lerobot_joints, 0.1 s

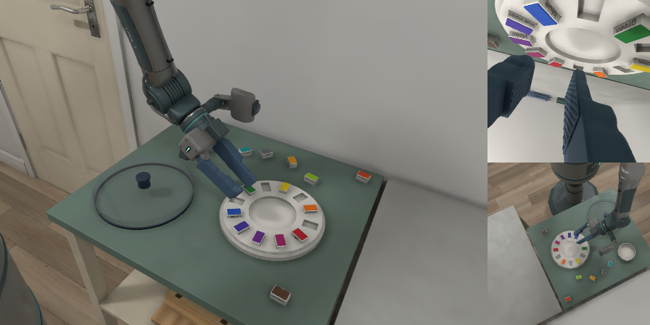R joints 27 57 105 100 -56 -22, 408 -423 864, -34 -74 -58, 91 -42 1, 32. Torso joints 236. Base. Camera -150 -476 1336, 79 9 -60, 14 -99 4
{"j1.pos": 27.3, "j2.pos": 56.7, "j3.pos": 104.8, "j4.pos": 100.1, "j5.pos": -56.1, "j6.pos": -21.6, "grip.pos": 36, "t1.pos": 236.1, "forward.pos": 0.0, "left.pos": 0.0, "turn_left.pos": 0.0}

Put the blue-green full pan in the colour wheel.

{"j1.pos": 24.8, "j2.pos": 56.5, "j3.pos": 105.1, "j4.pos": 93.3, "j5.pos": -53.7, "j6.pos": -21.9, "grip.pos": 36, "t1.pos": 236.0, "forward.pos": 0.1, "left.pos": -0.1, "turn_left.pos": 0.0}
